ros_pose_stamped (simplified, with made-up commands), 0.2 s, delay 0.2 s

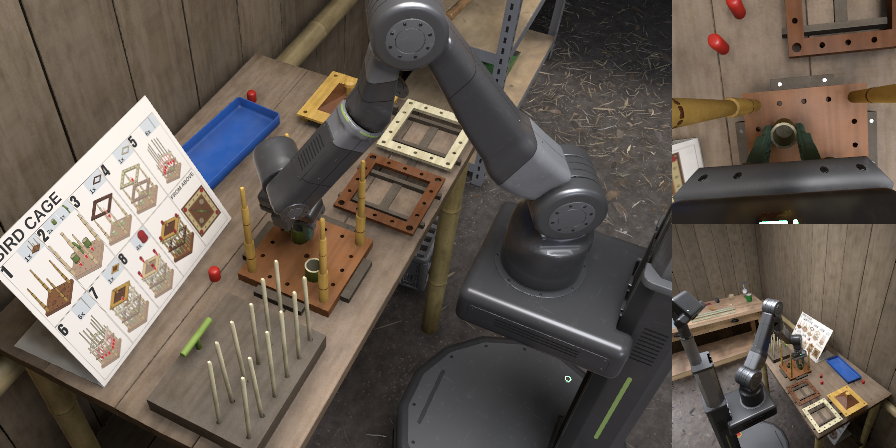R 495 117 10, 0 -24 -97, -100 1 0, 33. Base. Camera 10 929 1081, 30 -60 -75, -89 -45 0
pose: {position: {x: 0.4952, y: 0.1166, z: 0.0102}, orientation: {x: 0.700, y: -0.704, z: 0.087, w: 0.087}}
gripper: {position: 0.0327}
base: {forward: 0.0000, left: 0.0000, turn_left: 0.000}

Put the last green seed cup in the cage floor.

pose: {position: {x: 0.4948, y: 0.1166, z: 0.0039}, orientation: {x: 0.700, y: -0.704, z: 0.088, w: 0.086}}
gripper: {position: 0.0230}
base: {forward: 0.0000, left: -0.0001, turn_left: 0.000}
